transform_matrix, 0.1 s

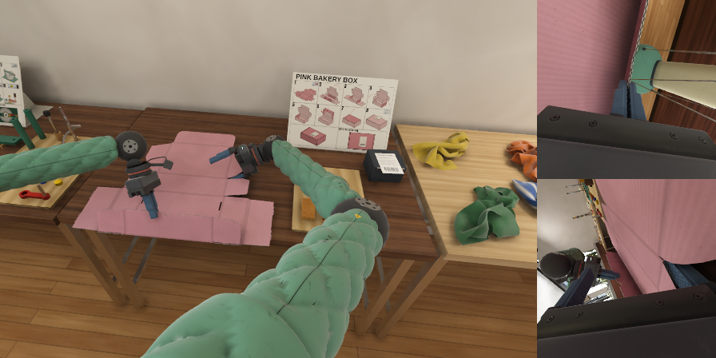R 875 -121 847, -31 88 -36, 12 -33 -93, 110. L 667 37 845, -46 -31 -83, -88 0 48, 2. Base. Camera 128 -333 1528, 73 4 -68, 9 -100 3
right matrix: 0.942 0.122 -0.312 0.875 0.335 -0.334 0.881 -0.121 0.003 -0.935 -0.355 0.847; gripper: 0.110
left matrix: 0.148 -0.875 -0.461 0.667 -0.952 0.001 -0.307 0.037 0.269 0.484 -0.832 0.845; gripper: 0.002
base: 0.000 0.000 0.000

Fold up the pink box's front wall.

right matrix: 0.942 0.121 -0.312 0.875 0.335 -0.335 0.881 -0.121 0.002 -0.934 -0.356 0.848
left matrix: 0.106 -0.937 -0.332 0.656 -0.952 0.000 -0.306 0.038 0.286 0.348 -0.893 0.849; gripper: 0.000
